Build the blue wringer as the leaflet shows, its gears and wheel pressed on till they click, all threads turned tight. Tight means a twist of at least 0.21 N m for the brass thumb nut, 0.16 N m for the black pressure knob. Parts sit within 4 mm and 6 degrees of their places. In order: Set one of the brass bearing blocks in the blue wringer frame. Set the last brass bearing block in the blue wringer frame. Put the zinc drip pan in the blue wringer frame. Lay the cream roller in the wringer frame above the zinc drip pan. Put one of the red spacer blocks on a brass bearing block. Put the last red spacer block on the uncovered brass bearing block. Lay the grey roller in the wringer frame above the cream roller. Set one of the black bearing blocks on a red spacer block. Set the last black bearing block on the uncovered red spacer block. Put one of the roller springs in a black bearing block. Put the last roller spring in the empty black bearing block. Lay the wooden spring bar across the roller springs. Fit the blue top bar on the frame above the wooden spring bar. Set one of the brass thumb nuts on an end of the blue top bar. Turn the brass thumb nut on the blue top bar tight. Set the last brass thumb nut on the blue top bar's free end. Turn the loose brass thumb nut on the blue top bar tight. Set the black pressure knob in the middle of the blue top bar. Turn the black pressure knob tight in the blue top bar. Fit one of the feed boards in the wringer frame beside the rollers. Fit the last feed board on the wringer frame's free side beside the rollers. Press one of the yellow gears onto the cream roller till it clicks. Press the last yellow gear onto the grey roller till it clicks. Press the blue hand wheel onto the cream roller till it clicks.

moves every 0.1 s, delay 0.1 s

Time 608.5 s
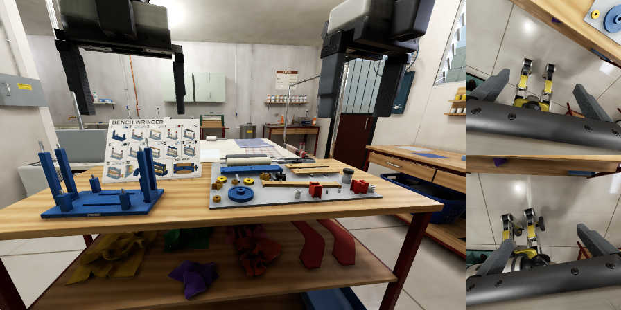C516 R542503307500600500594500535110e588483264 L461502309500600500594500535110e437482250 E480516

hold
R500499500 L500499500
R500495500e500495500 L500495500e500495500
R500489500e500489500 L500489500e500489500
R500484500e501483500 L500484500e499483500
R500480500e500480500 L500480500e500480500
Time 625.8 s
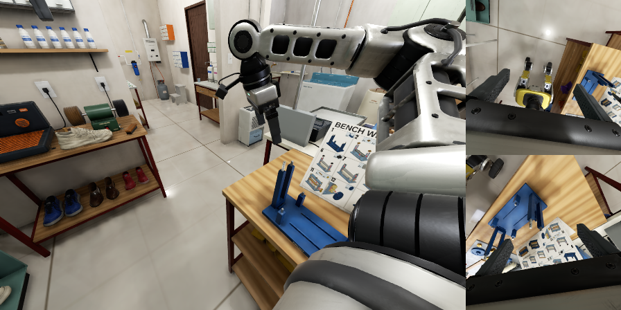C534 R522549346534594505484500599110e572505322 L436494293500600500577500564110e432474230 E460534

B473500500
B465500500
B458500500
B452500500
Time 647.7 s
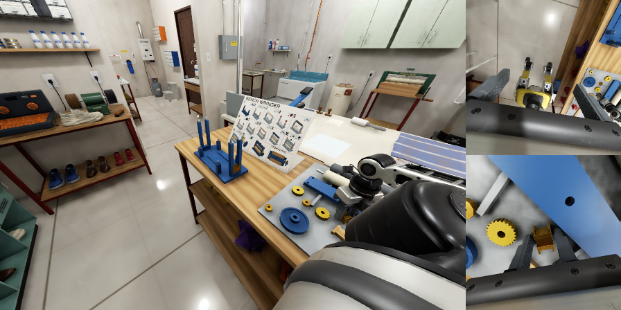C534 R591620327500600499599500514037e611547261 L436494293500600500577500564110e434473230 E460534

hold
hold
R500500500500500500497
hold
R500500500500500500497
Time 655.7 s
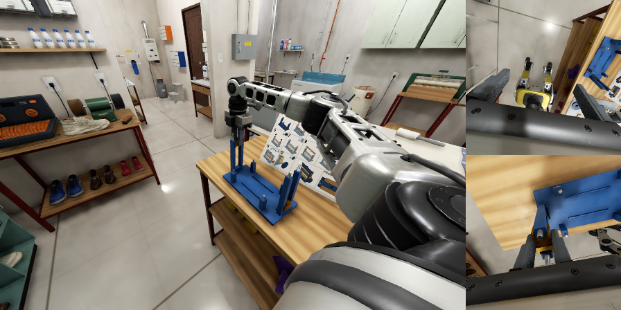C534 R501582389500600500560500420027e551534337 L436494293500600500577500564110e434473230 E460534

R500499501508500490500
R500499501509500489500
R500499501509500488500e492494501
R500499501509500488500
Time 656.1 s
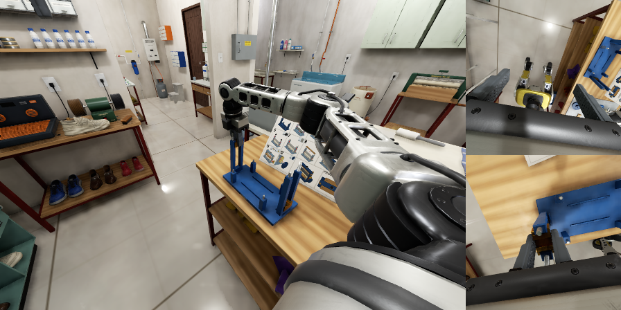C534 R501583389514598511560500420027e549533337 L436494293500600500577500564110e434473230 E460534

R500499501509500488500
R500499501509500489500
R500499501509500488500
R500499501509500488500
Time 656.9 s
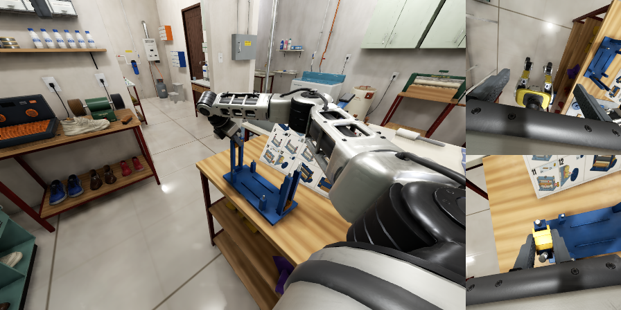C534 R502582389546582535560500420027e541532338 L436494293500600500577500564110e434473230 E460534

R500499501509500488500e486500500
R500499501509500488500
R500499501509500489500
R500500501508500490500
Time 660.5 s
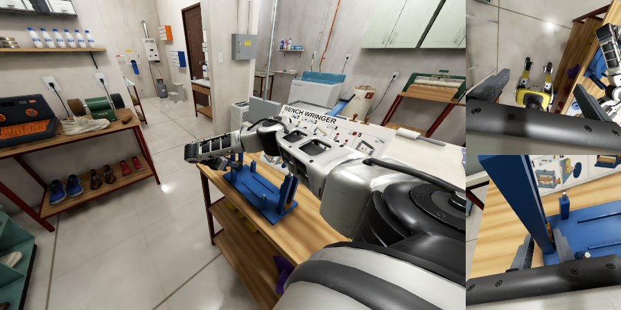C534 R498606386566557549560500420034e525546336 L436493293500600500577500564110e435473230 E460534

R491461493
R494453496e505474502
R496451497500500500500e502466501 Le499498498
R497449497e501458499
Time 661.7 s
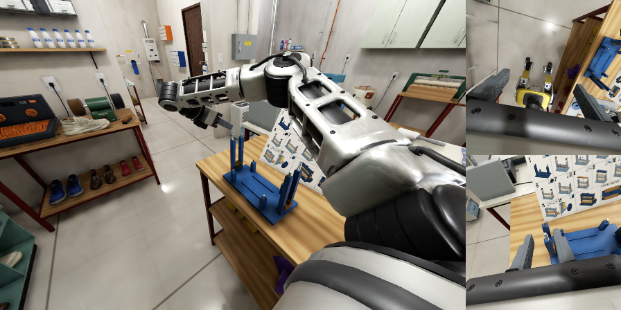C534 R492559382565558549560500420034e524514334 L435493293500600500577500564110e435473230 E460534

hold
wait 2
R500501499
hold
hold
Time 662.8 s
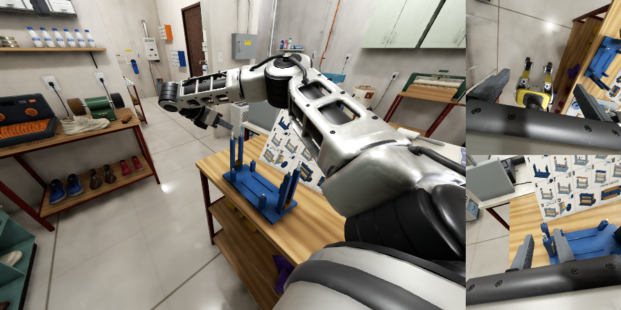C534 R493559382566558549560500420034e524514334 L435493293500600500577500564110e435473230 E460534

B466500500
R501499499 B457500500
B450500500
B444500500
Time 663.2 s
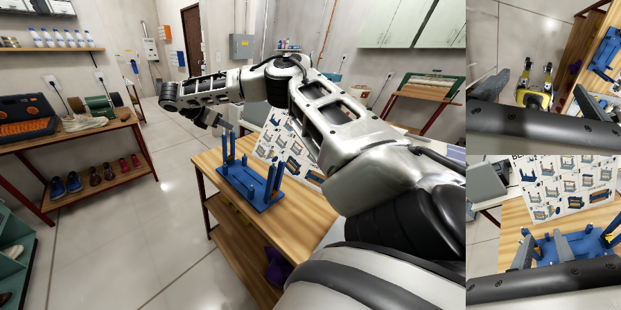C534 R493559382566557549560500420034e523514336 L436493293500600500577500564110e434473232 E460534

B439500500
B434500500
B431500500
B429500500
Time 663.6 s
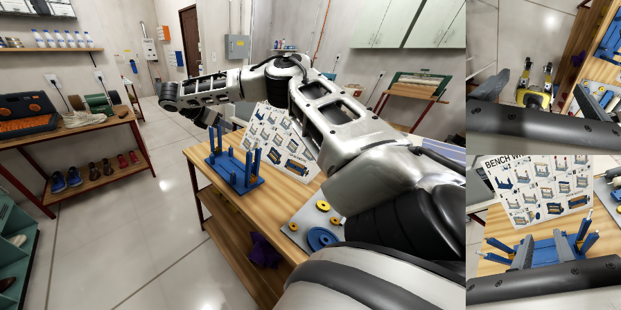C534 R493559382566557549560500420034e522514337 L436493293500600500577500564110e433473233 E460534

B429500501
B430500501
B433500500
B436500500
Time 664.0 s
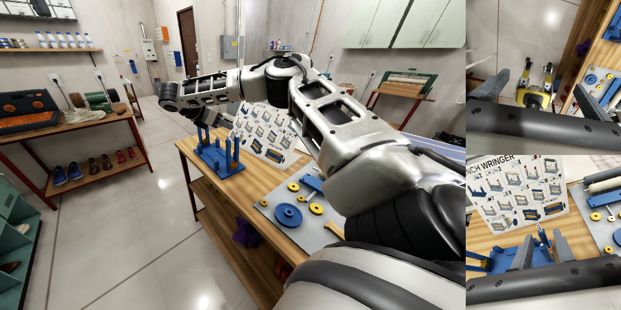C534 R493559382566557549560500420034e522514337 L436493293500600500577500564110e433473233 E460534

B441500500
B446500500
B453500500
B461500500
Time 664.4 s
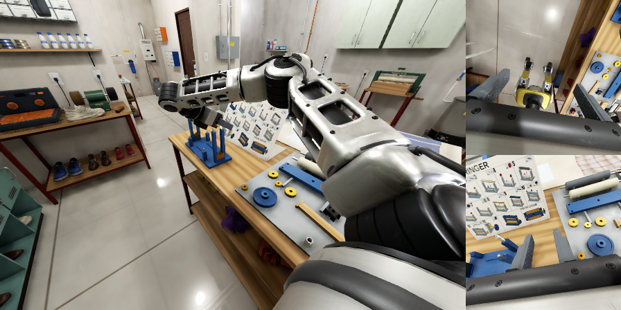C534 R493559382565557549560500420034e523514336 L436493293500600500577500564110e433473232 E460534

B469500500
B478500500
B488500500
hold
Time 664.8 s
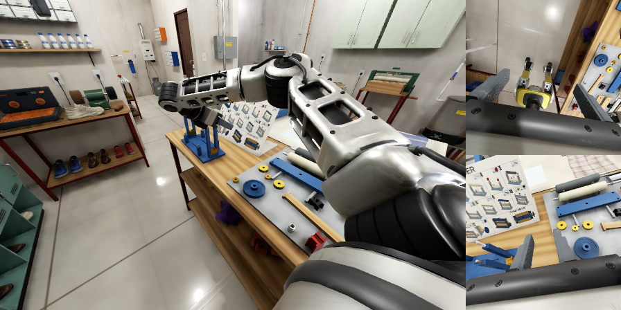C534 R492559382565558549560500420034e524514335 L435493293500600500577500564110e435473231 E460534

hold
hold
hold
hold
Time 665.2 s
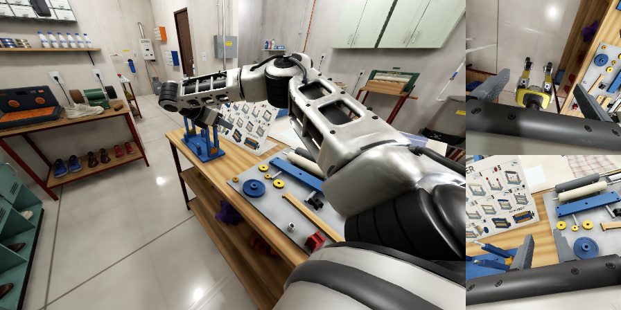C534 R493559382566558549560500420034e525514334 L435493293500600500577500564110e435473230 E460534

hold
hold
R508503499499497501540
R518506497497494502540
R531510496495491504523
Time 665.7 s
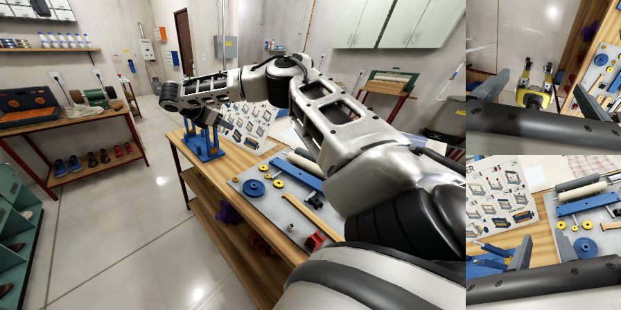C534 R494559382565558550561500421055e527514334 L436493293500600500577500564110e435473230 E460534

R540513495494488505500
R546516493493485505500
R548517492492484506500
R549517491492484506500
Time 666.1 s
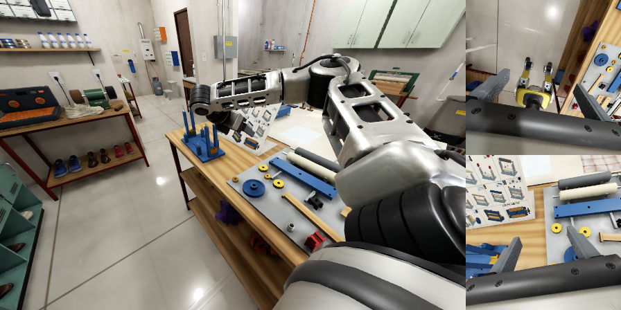C534 R509565379551566555574498433078e551516334 L435493293500600500577500564110e435473230 E460534

R549517491492484506500
R549517491492485505500
R549518490492485504500
R549518490491484504500
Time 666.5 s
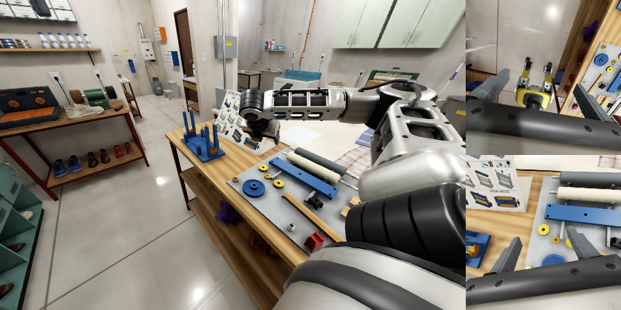C534 R530572376532576556588498453078e581527323 L435493293500600500577500564110e435473230 E460534

R550517490491484503500e545547447
R551517490490484502500e532547448
R550517490490484502500e522541451
R550517489490484501500
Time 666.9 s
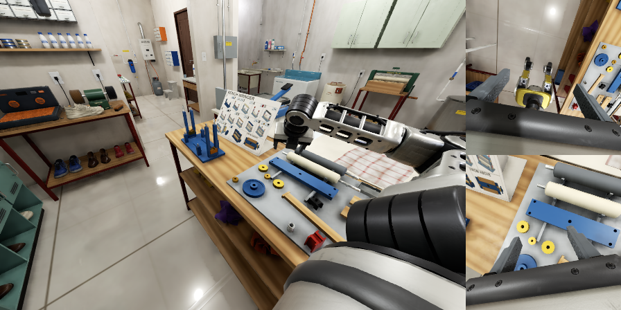C534 R551579371515584551597498475078e600547302 L436493293500600500577500564110e435473230 E460534

R551517489490484500500
R551517489490484500500
R550517489490484500500e505511473
R550516489491484499500e503508480
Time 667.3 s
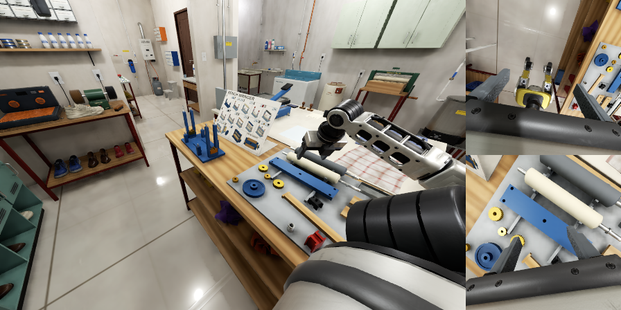C534 R572586367502591541600498499078e606556285 L435493293500600500577500564110e435473230 E460534

R551516489491484499500e503502486
R551516489491484498500e503497491
R551515489491483497500e503493496
R552515488491483496500e502493501
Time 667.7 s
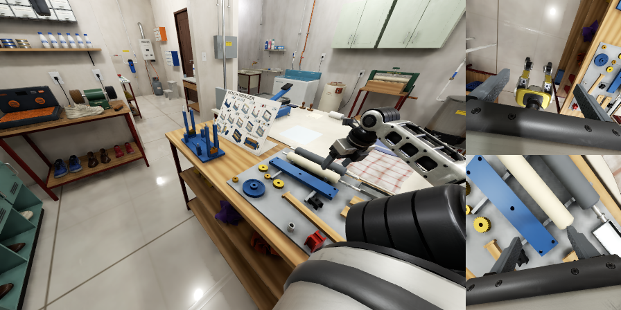C534 R594593362495596527598499522078e607558278 L436493293500600500577500564110e435473230 E460534

R552515489491484496500
R552516489491484495500
R552515489491484495500
R550514490492484495500
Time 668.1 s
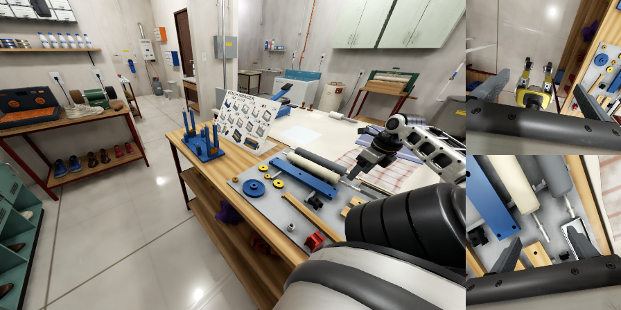C534 R616600357495599513589499545078e608554279 L435493293500600500577500564110e435473230 E460534

R546513491493485495500
R535510493494489496500
R523506496496493497500
R511503499498496498500
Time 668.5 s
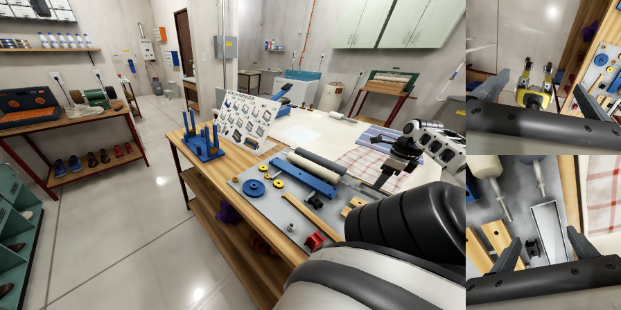C534 R635605353498600501579500562078e607549286 L435493293500600500577500564110e435473230 E460534

hold
hold
hold
hold
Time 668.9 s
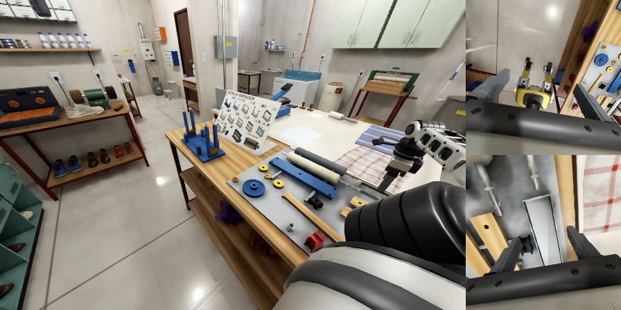C534 R638606353500600500576500565078e607549288 L435493293500600500577500564110e435473230 E460534

R501500500
R501504500
R501511501
R501517501
R501519500501500500500
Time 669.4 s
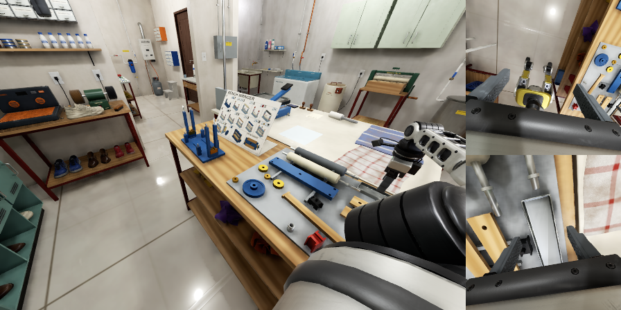C534 R638608353500600500576500564078e607549288 L436493293500600500577500564110e435473230 E460534

R501518500
R501516499
R500513501
R500511500
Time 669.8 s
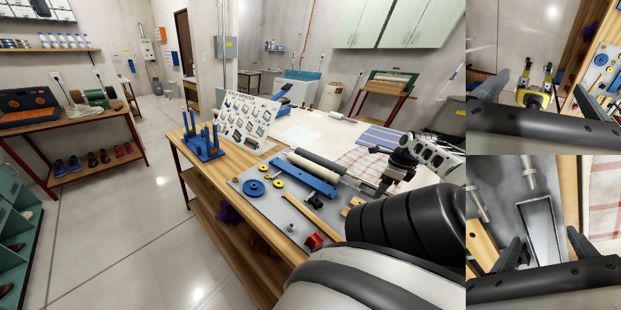C534 R639616353500600500576500565078e606551289 L436493293500600500577500564110e435473230 E460534

R500508500
hold
hold
hold
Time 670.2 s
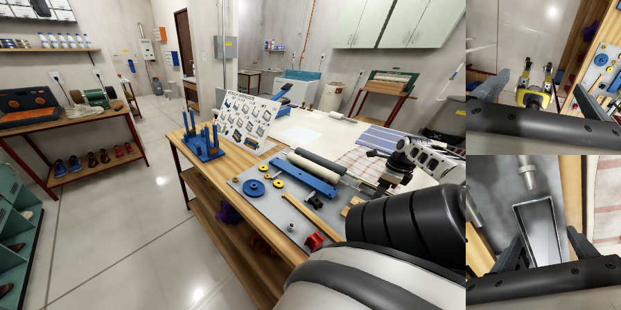C534 R639619353500600500576500564078e606552289 L436493293500600500577500564110e435473230 E460534

hold
R500500500500500500496
hold
R500500500500500500496
hold
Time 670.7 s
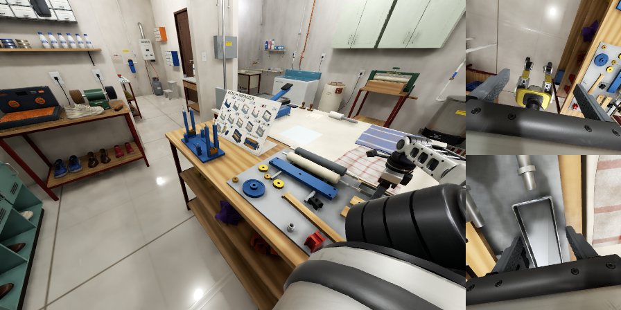C534 R639619353500600500576500565074e606552289 L435493293500600500577500564110e435473230 E460534

R500500500500500500496
hold
R500500500500500500496
hold
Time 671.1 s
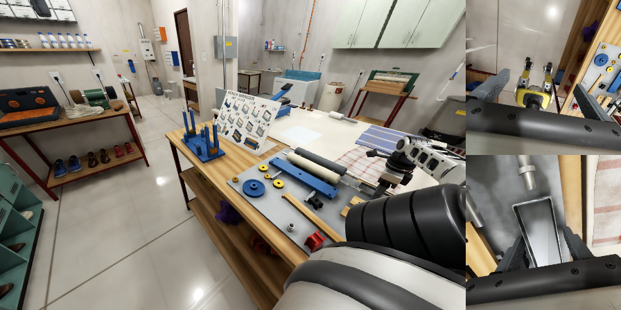C534 R639619353500600500576500565066e606552289 L435493293500600500577500564110e435473230 E460534

R500500500500500500496
hold
R500500500500500500496
hold
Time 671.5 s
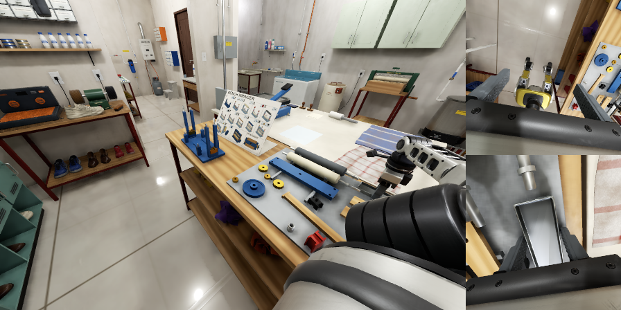C534 R639619353500600500576500564058e606552289 L436493293500600500577500564110e435473230 E460534

R500500500500500500496
hold
R500499500500500500496
R500491500
R500481500e502497497
R500468500e503493497
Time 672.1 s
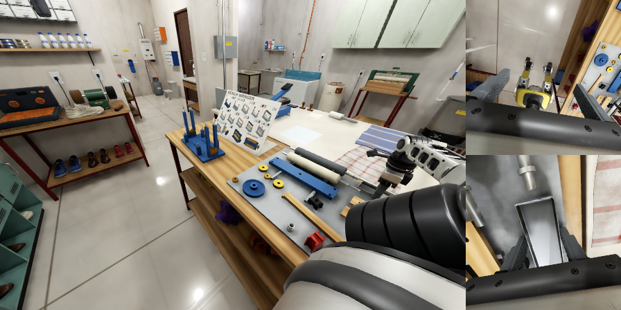C534 R639618353500600501576500564056e606552289 L436493293500600500577500564110e435473230 E460534

R498458500e504490496
R489454502
R477456503
R463467505499501500500
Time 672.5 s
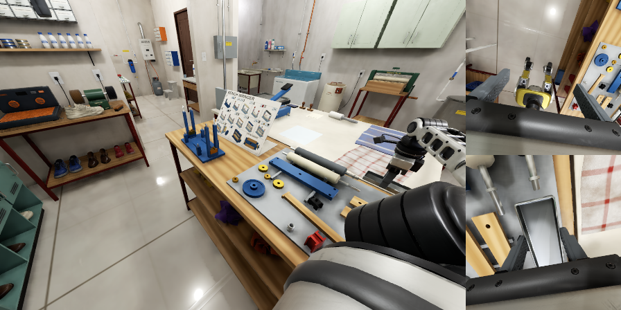C534 R637602353500600501577499564056e607548287 L436493293500600500577500564110e435473230 E460534

R452478507
R446484508
R445484508500501501500
R445484508e499493506
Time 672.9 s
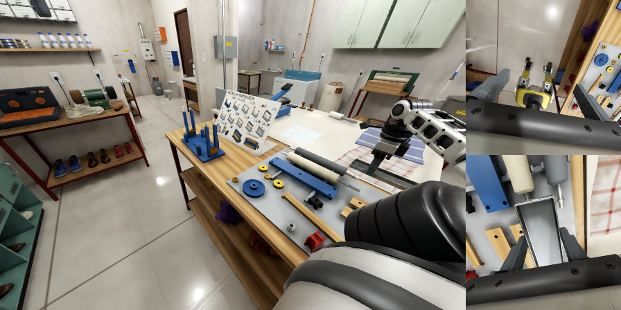C534 R618590356501600500577499564056e608547285 L436493293500600500577500564110e435473230 E460534

R445484509e498488511
R445485509e496486517
R444485509499501500500e494488519
R445484508
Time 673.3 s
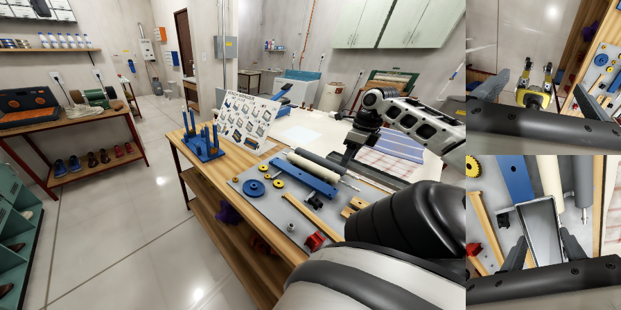C534 R595583359500600500578500563056e607543289 L436493293500600500577500564110e435473230 E460534

R445484508
R445484508
R446484508500501501500
R446484508
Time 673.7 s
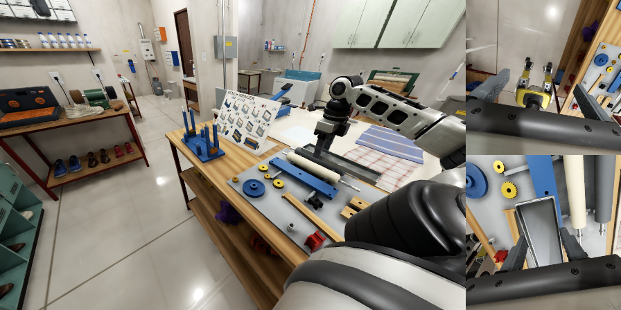C534 R572577363500600500578500562056e603539300 L436493293500600500577500564110e435473230 E460534

R446484508500501500500
R446483509
R446484508
R446484508500501500500
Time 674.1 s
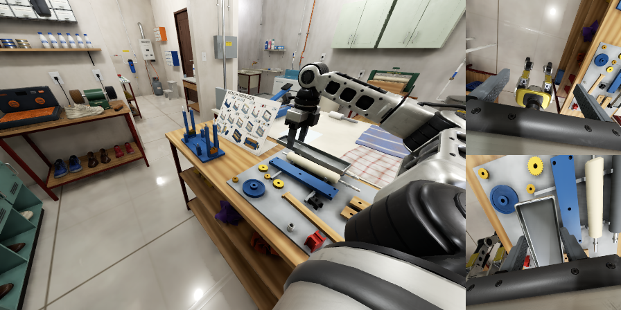C534 R549570366500600500579500561056e593534313 L436493293500600500577500564110e435473230 E460534

R446484508e466484527
R448484508
R452485507
R464489505500501500500
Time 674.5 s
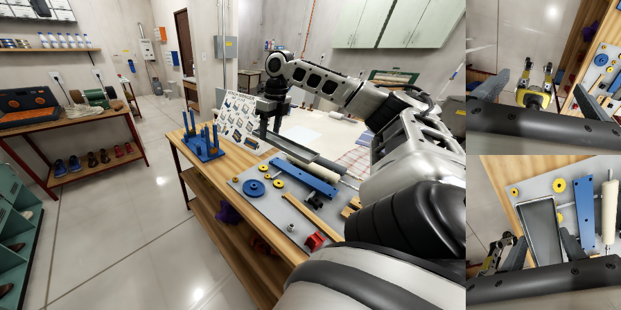C534 R526563370500600500580500560056e579528325 L436493293500600500577500564110e435473230 E460534

R476493504
R489496502
hold
R500499500
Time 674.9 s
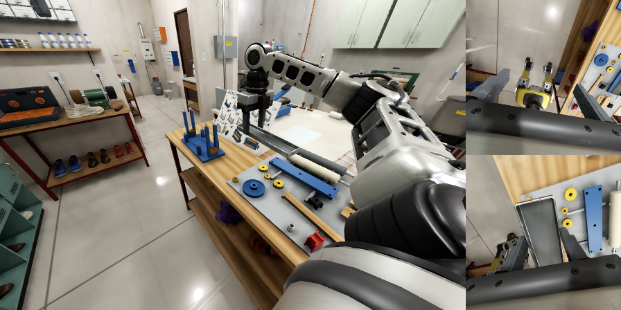C534 R514560371500600500581500559056e570525330 L436493293500600500577500564110e435473230 E460534

R500500500
B501500500
B505500500
B513500500
B522500500
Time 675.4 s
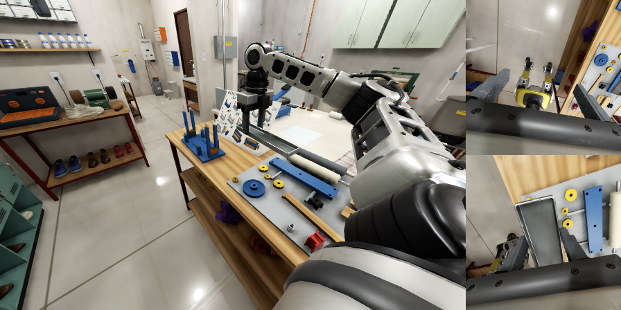C534 R514560372500600500581500559056e570525330 L435493293500600500577500564110e435473230 E460534

B532500500
B540500500
B548500500
B554500500
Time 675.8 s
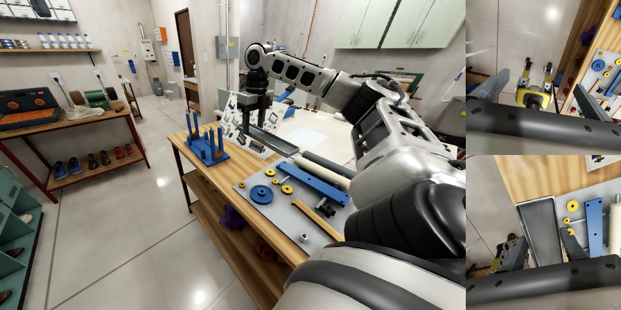C534 R514560372500600500581500559056e570525330 L435493293500600500577500564110e435473230 E460534

B560500500
B565500500
B568500500
B570500499
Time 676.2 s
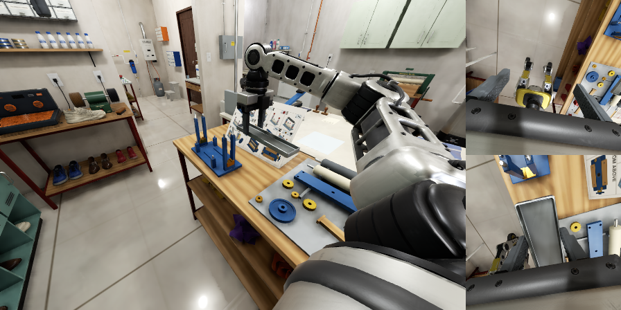C534 R514560371500600500581500559056e570525330 L435493293500600500577500564110e435473230 E460534

B571500499
B570500500
B569500500
B566500500
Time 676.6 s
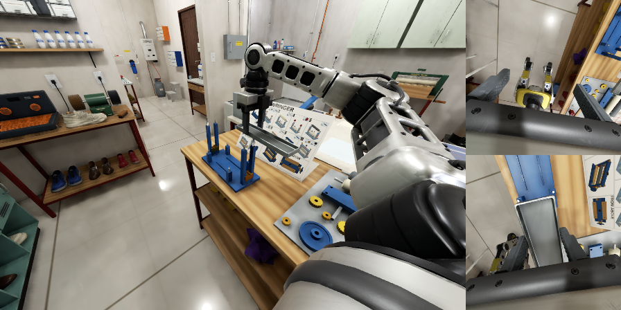C534 R514560371500600500581500559056e570525330 L435493293500600500577500564110e435473230 E460534

B562500500
B556500500
B550500500
B543500500
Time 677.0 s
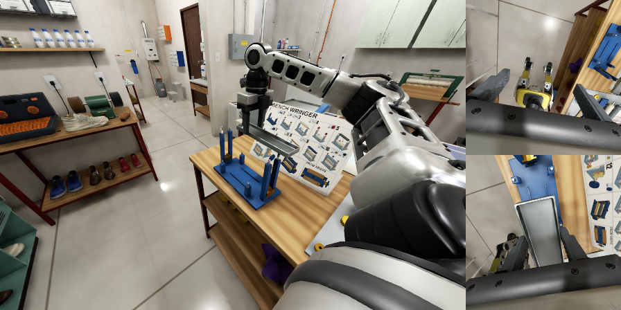C534 R514560371500600500581500559056e570525330 L435493293500600500577500564110e435473230 E460534

B535500500
B526500500
B517500500
B508500500
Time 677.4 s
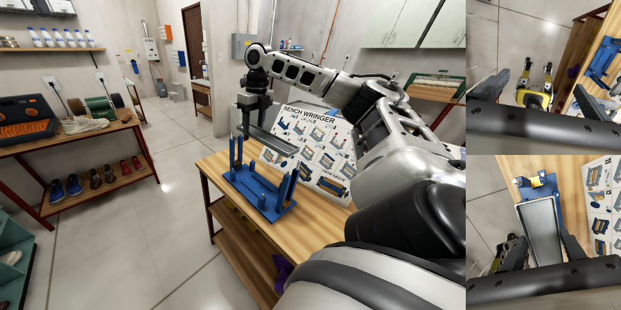C534 R514560371500600500581500559056e570525330 L436493293500600500577500564110e436473229 E460534

hold
hold
hold
hold
